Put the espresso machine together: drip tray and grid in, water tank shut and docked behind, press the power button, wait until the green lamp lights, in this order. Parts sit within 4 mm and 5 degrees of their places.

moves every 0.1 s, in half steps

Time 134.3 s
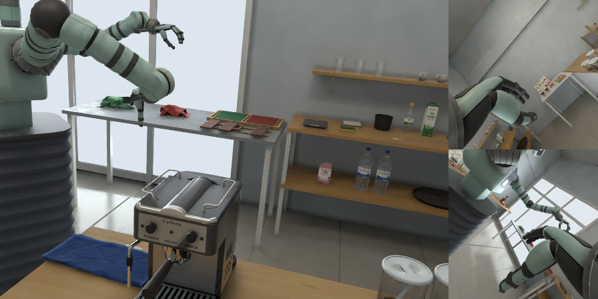C518 R437574548482590540460456580081t513489603i520589604m505590606e399509495 L449529681559579483425561524027t513481604i520441605m506441606e345540710

B461500529
B467500524
B473500519
B480500515
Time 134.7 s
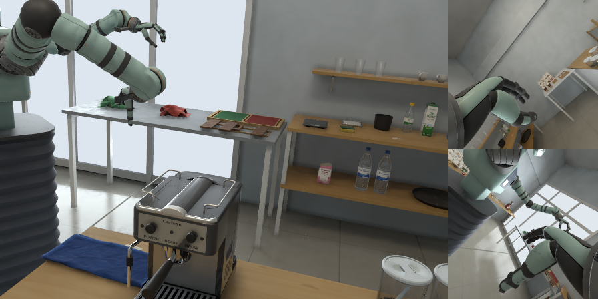C518 R430574547479590539455456577081t513489603i520589604m505590606e395509491 L431529681560579487423561518027t513481604i520441605m506441606e325540702

B487500510
B494500504
B496498501
B493493500
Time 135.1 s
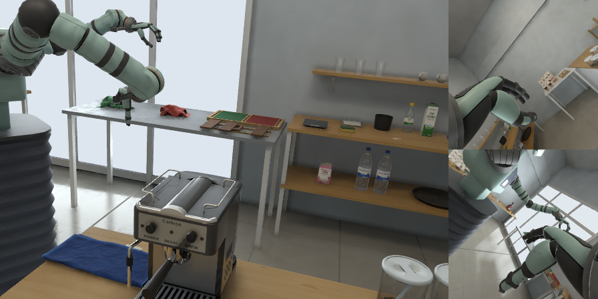C518 R429574547478590538454456577081t513489603i520589604m505590606e394509490 L429529681560579488423561517027t513481604i520441605m506441606e320540699

B486487501
B479482501
B473476501
R491496484502500500500 B467471501
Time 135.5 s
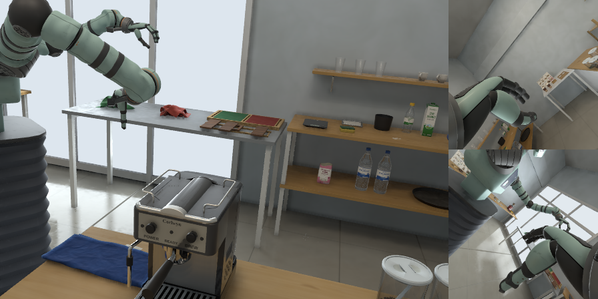C518 R427574534478590538454456577081t513489603i520589604m505590606e392508479 L427529668560579488423561517027t513481604i520441605m506441606e317540688

B462466502
B458462502
B455460502
B452458502
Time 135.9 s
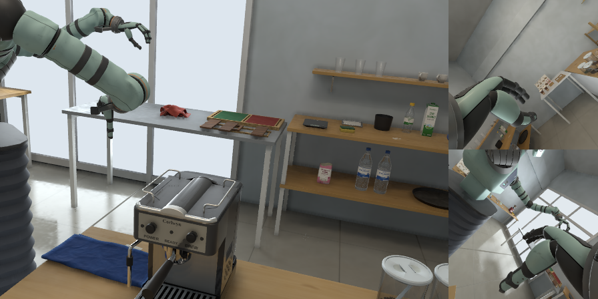C518 R424574509477589538453455576081t513489603i520589604m505590606e390509455 L423529643560579488423561516027t513481604i520441605m506441606e314540663

B450456502
B450455502
B450455502
B451456502
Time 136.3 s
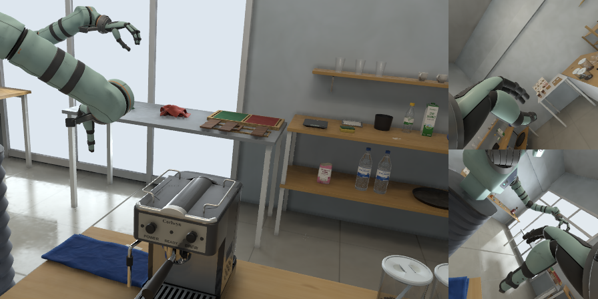C518 R421574479477589538453455576081t513489603i520589604m505590606e387509425 L419529613560579489422561516027t513481604i520441605m506441606e310540634

B453459502
B456461502
B459464502
B464468502
